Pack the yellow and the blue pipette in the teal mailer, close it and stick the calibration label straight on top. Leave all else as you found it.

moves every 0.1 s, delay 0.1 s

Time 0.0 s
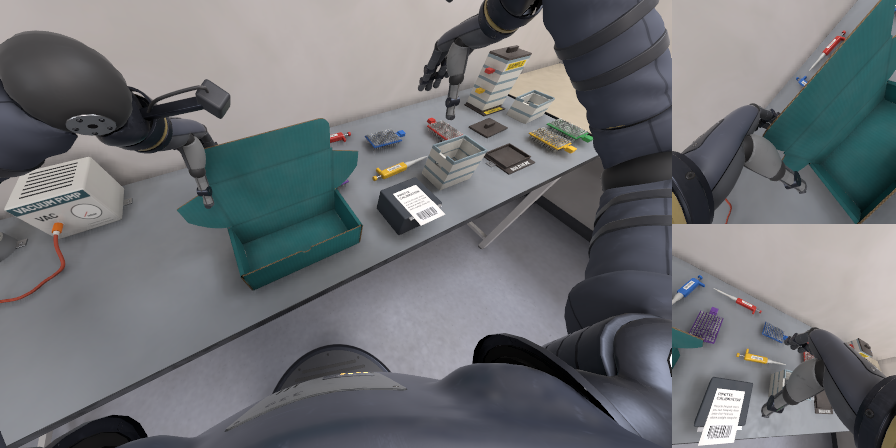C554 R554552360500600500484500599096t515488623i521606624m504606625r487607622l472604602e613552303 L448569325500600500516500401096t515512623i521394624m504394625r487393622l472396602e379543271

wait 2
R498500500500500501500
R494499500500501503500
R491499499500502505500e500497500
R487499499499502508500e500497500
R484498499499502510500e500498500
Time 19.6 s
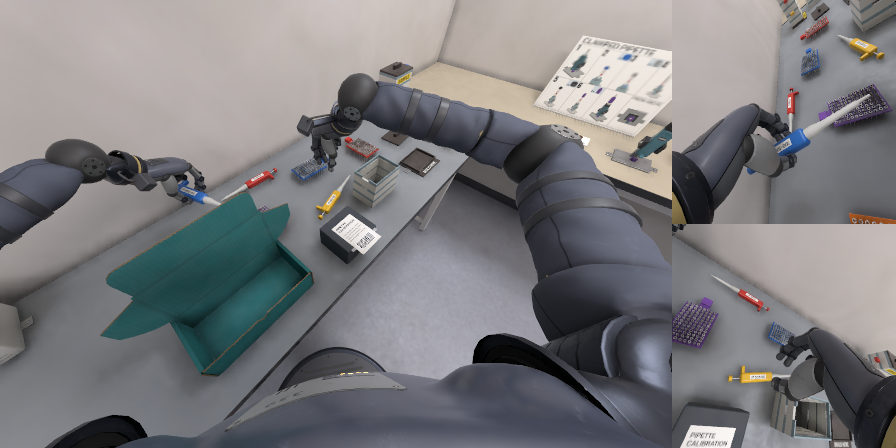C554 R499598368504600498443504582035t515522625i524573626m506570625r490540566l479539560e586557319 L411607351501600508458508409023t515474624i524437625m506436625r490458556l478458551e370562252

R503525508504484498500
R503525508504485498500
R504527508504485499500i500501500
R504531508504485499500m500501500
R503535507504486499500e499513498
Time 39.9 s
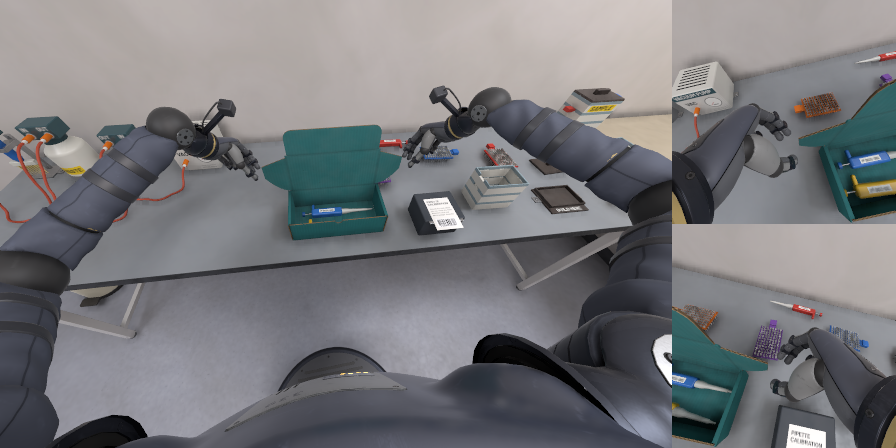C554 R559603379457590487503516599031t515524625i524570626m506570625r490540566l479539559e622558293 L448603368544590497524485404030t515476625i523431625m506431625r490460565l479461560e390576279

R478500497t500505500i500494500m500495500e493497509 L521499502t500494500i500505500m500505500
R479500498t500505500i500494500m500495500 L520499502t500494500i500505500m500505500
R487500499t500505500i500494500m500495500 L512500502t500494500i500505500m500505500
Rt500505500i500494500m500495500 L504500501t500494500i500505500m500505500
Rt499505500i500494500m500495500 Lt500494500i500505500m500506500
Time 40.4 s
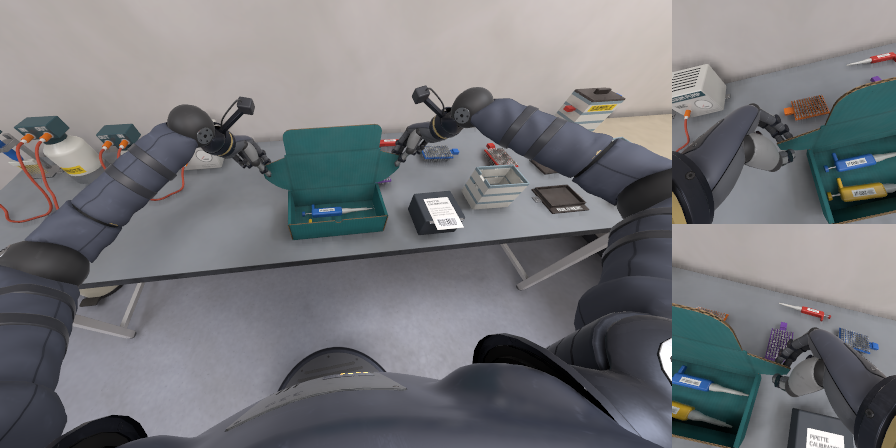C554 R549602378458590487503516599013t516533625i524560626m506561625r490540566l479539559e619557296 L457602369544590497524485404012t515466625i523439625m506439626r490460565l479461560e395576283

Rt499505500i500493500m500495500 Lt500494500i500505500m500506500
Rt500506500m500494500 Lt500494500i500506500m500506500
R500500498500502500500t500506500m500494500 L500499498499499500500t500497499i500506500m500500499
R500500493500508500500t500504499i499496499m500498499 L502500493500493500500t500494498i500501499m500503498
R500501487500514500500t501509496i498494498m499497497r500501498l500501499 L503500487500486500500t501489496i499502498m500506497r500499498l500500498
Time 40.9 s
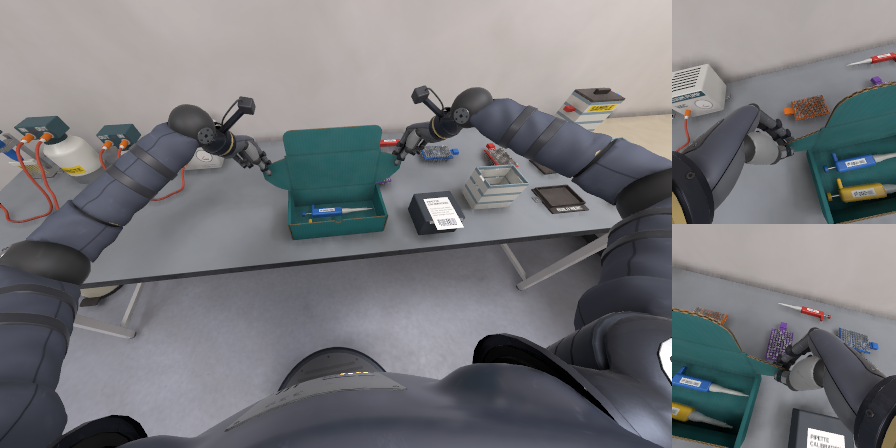C554 R549602378457590488504515599000t515538626i524552626m507555627r490540566l479539559e620557296 L457602368544590497524484404001t515461626i524447626m506444627r490460565l479461560e395576283

R498501483500516500500t501510496m499496497r500500497l501500497 L505500484500483500500t502489496r500500497l501500497e497501496
R496500483500516500500r500500497l501501497 L507500485500483500500m500507497
R494500485500515501500t503509497r500500497 L510500487500484499500r500500497l501499497
R491500486499515501500r500500497l501501498 L512500488500485499500t504491497r500500497
R489500486499514500500 L514500489500486500500
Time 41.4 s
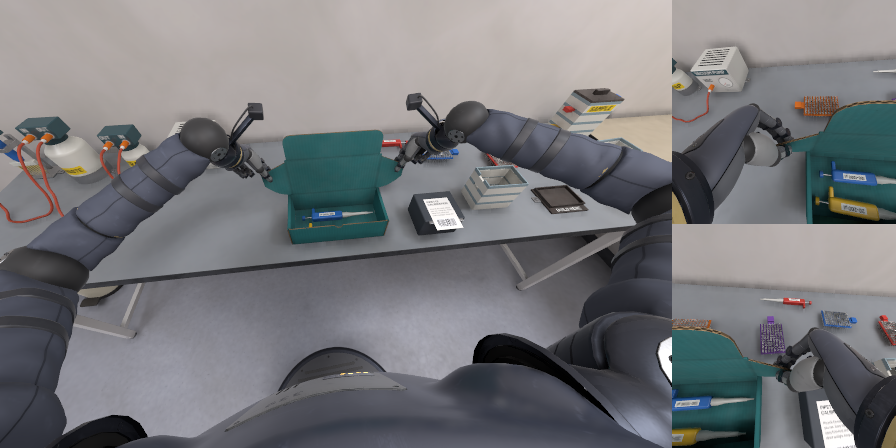C554 R549603371456590501532515594000t512540624i524551626m506556626r490540562l479540556e622557293 L459603362543590510551485415000t512458624i523446625m507443626r490460562l479461556e395578282

R487500487500513500500r500500497l500500498 L516500489500487500500t506492498i499504499r500499497l500500498
R485500487500513501500 L517500491500487499500
R484500489500512501500t505507498r500501497l500500498 L517500493499488499500r500499497l500500498
R483501491500510500500 L517501495499489500500m499503499l500499498
R483501493499508500500t503508497i498491496m500499499r500501498l500501498 L516501496500491500500t501489496i499507497m499501499r500499498
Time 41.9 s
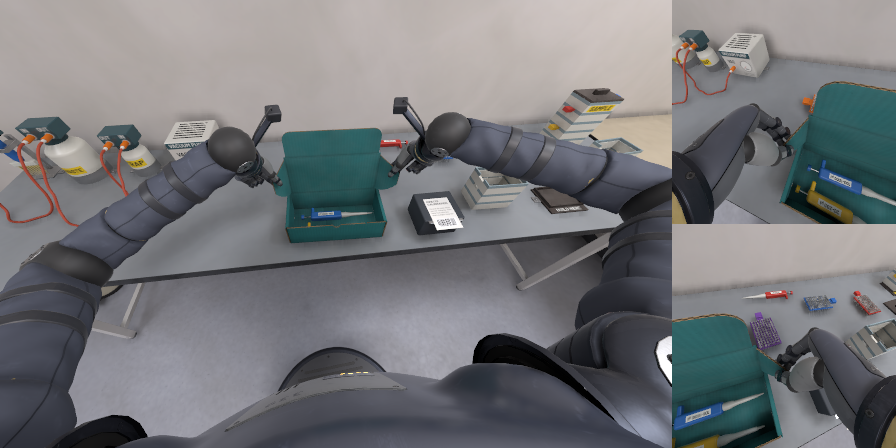C554 R543603365457589513556515582000t514539624i524555627m506553625r490541559l479540553e619558296 L466603357540589521571485431000t517460625i524442627m507447625r490459558l479460553e401581286

R488501496499505500500 L512501497500495500500t499489496m500499500l500499499
hold
Rt499510497i498489497m500499500r500501499l500501499 Lt496491497r500498499l500499499
Lt496492497m500502499
R495501499t499507498i498492498 Lt497494498i499508498r500499500
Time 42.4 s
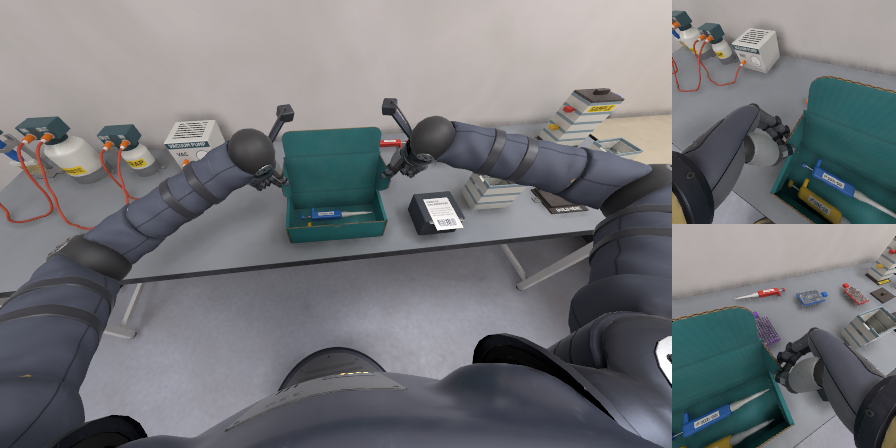C554 R540603363459590517563515576002t517537625i525557627m506552624r490542556l478541551e616559300 L469602356536590525578486439001t519459625i524439627m506447624r490458556l478458551e406581289

R492501496t500503499i499498499m500501500 L507501497499503499500t499498500i500503500m500501500r500501500
R490501492499499500500t500500499i501504501m500502500r500499501l500499501 L510501495t501500500i500499500m500499500l500501501
R489501491t500499499i501505500m500503500 L511501495500503499500t500501499i500498499m500497500r500501500
R489501492500500501500t499497500i500502499m500504500 L511501497500503499500t499502499i500498499m500495500e502499502
R489501494t498497500i499499498m500505500 L511501500t498503499i500499499m500495500
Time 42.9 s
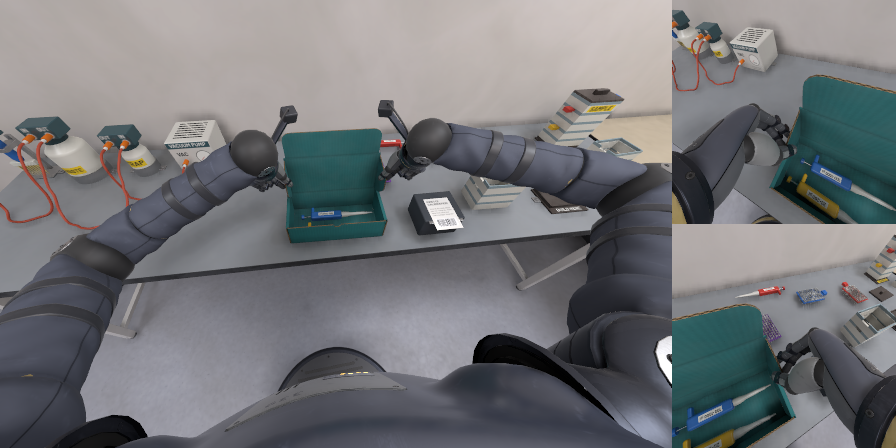C554 R538602361459590517564515575008t519535625i525562629m506553624r490541557l478541551e615559301 L472602354537590524577485437007t521462625i524434627m506446624r490458556l478459552e407582289

R489501495499499500500t497490500i499509497m500513501r500499502l500500502 L509501501t496513500i500494499m500488501r500501502l500500502
R491501497t495480498i500517494m500520501r500499506l501499503 L499501498499502500500t494523499i500488498m500483501r500501506l500500503
Rt495470497i500527493m500525501l501497504 L487500494500504500500t493533497i500479497m500477501r500501505l501500504
R506499498500497500500t498477499i499528494m500524501l501499505e509494493 L478500495501507497500t497524499i500473497m500476501l501502505
R518499497500495501500t500489500i498521496r500500502 L476500497502510494500t500512500i500478497m500484500r500500502l501502503
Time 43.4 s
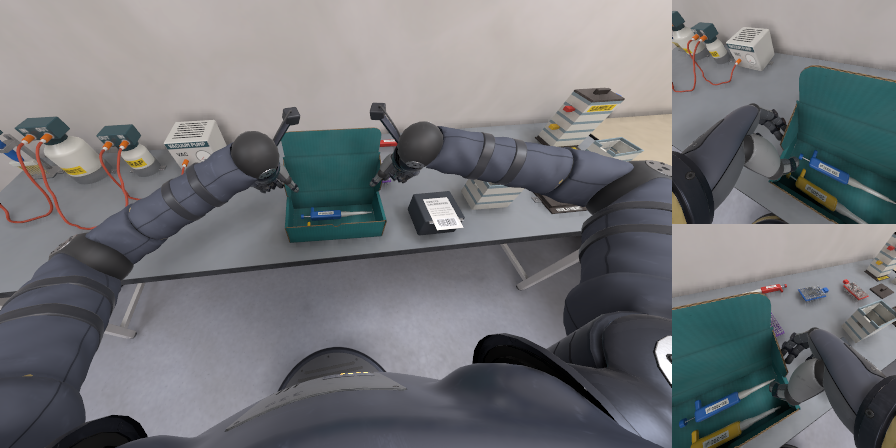C554 R534603359459589517564515575051t515513624i524582623m506576625r490540562l478539555e613560302 L472602353538590523575485435049t515486625i523418625m506426625r490459561l478459555e405581288

R525499500500492505500i499505502r500500502l500501503 L476500498503511492500i500496500r500500502l501501503
R526501503501488509500t501501501i501493505r500500502l500500502 L477500500503512491500t500499500i500508502
R526501506502486511500r500500502 L479501503503513490500t500499500i500510502m500499500r500500502
R524501507502486511500i501493502 L480501506504513490500r500500502
R519500510502486511500 L482501509504513490500
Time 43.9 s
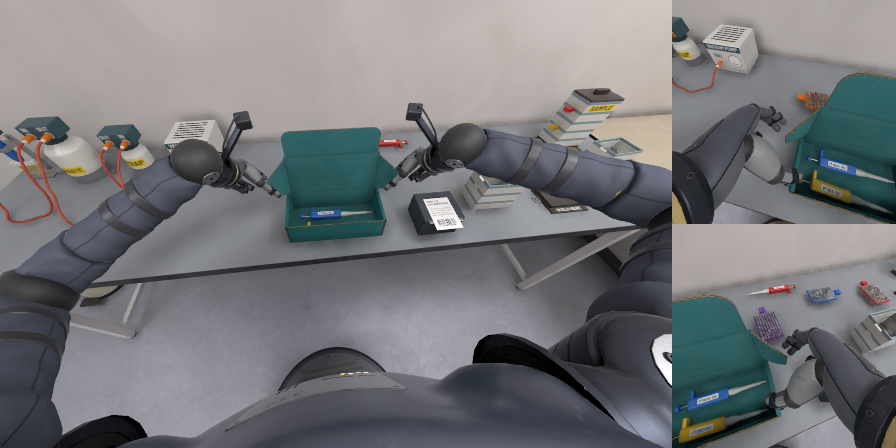C554 R545603359447584510548520585075t515502625i524594625m506591626r490540565l478539559e626557287 L460602353555582517556478420074t515497624i523407625m506410625r490459564l479461559e389583274

R516501513502486511500 L484501512503514490500r500500502e487497484
R514501516502486511500 L486502513503514491500
R513502517502485511500 L487501514504513491500
R509501517502485511500 L492501513504513491500
R504501516502485510500 L497501513504513491500
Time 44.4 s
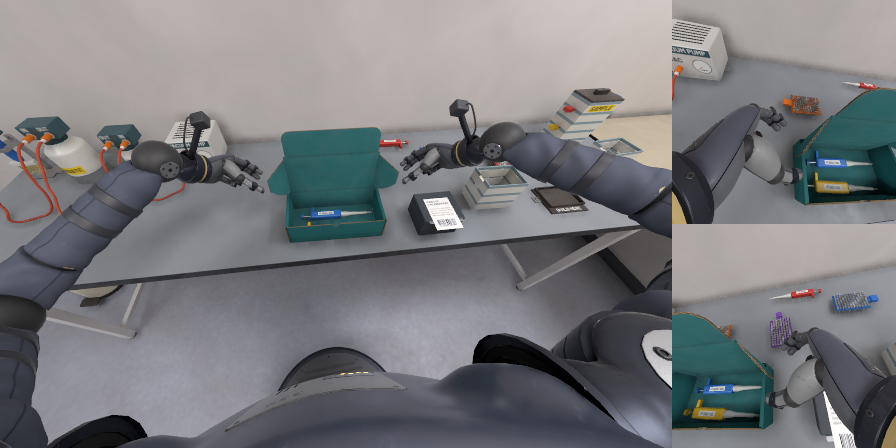C554 R554603366429571496519524595073t515503625i524591625m506591626r490540566l478539560e631557279 L452603358572569505529476407073t515497624i523409625m506409626r491460566l479461559e383583266

R497500515502485510500 L502501514504513490500
R492501514502485511500 L506501515503513490500
R489501514502485511500 L507501516503514491500
R489501514502486511500 L507500515504514491500
R489500514502486511500 L508500515504513491500
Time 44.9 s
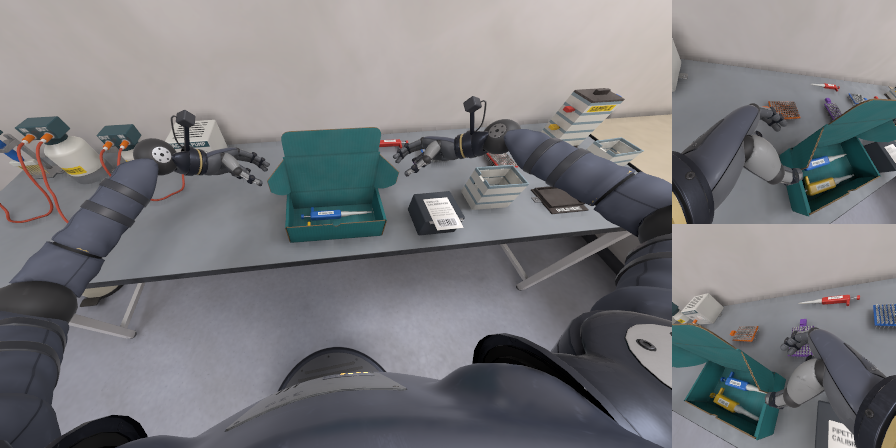C554 R552602373420556477487521597073t515503625i524591625m506591626r490540566l478539560e625564287 L454602366583555489501479402073t515497624i523409625m506409626r491460566l479461559e390587272

R489500513503486510500 L508500514504512492500
R493500508502491506500 L505500508503508495500
hold
hold
hold
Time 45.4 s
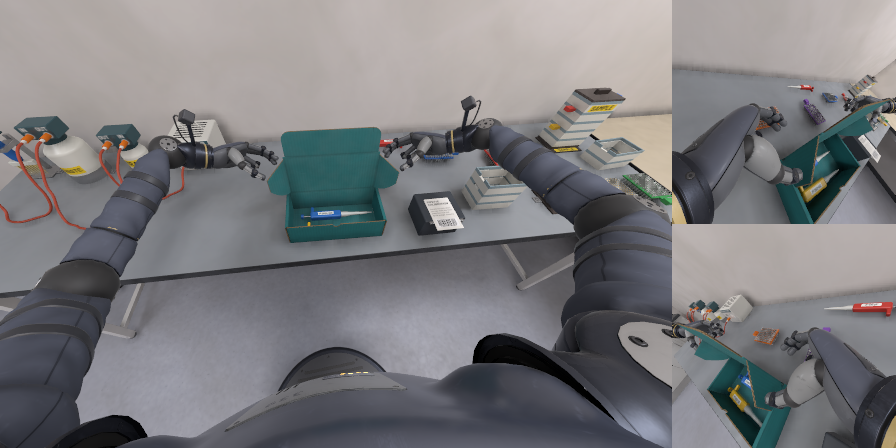C554 R548602378419546463466515593073t515503625i524591625m506591626r490540566l478539560e616571296 L457602371586546477481485403073t515497624i523409625m506409626r491460566l479461559e400588279

hold
hold
L500501501
R500500500 L500501500
L500500500
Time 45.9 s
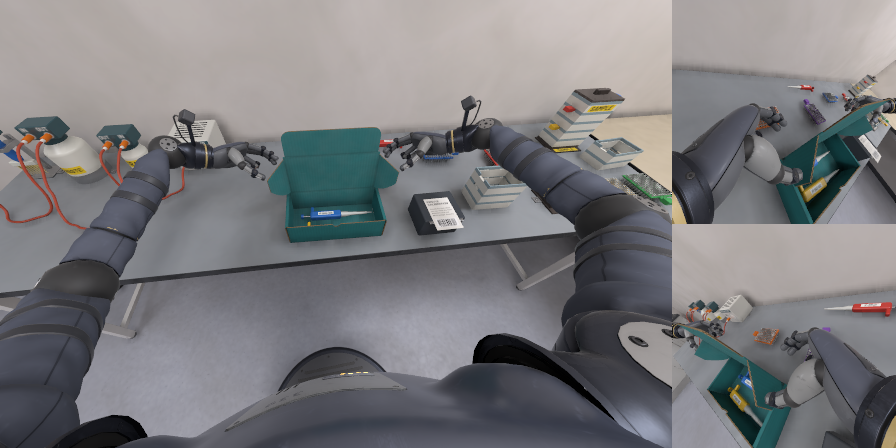C554 R548602378419546463466515593073t515503625i524591625m506591626r490540566l478539560e616571296 L457602371586546477482485403073t515497624i523409625m506409626r491460566l479461559e399588280

hold
hold
hold
R490501494t500503500i500494501m500495500e503497498 L508501511
R481501488e505497496 L517502520
R481501487t500503500i500495500m500495500e505498496 L522502519
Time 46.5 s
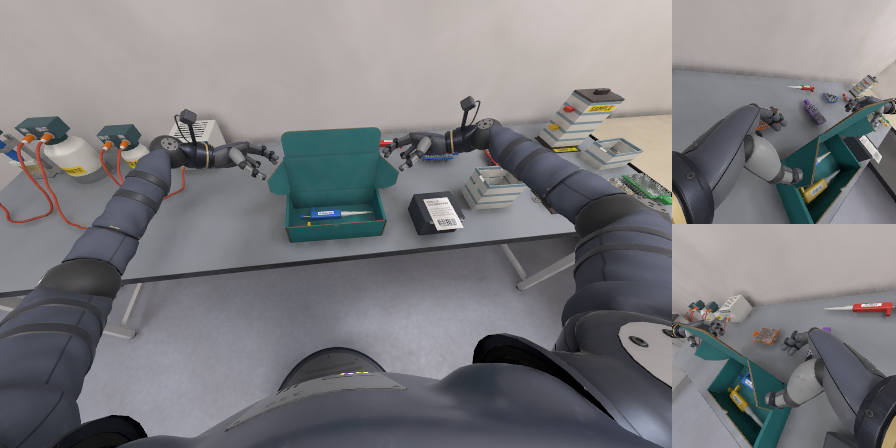C554 R546602377419546463466515593072t515503625i524589625m506590626r490540566l478539560e616571297 L458602373586546477482485403073t515497624i523409625m506409626r491460566l479461559e402588282

R484501489t500503500m500495500 L521501513500500500500
R484499491t500503500i500497500m500495500 L515500508
R484499492t500503500i500495500m500495500 L509499504
R485499493t501504500m500495500
R486499495t501504500i500495500m500495500 L502500500
